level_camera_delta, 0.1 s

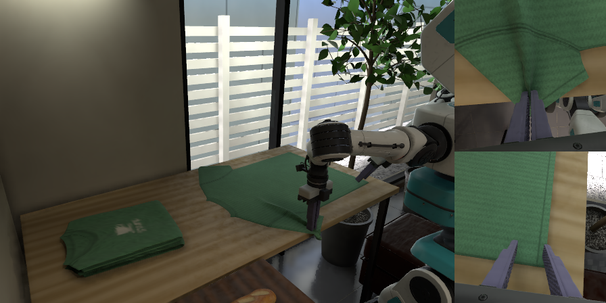R 622 627 1306, -31 86 40, 78 0 62, 45. L 301 644 943, 0 100 0, 78 0 62, 4. Base. Camera 658, 0 36 93, 100 0 0

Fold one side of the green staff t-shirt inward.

R500504500 L500502499500500500498 B500500500
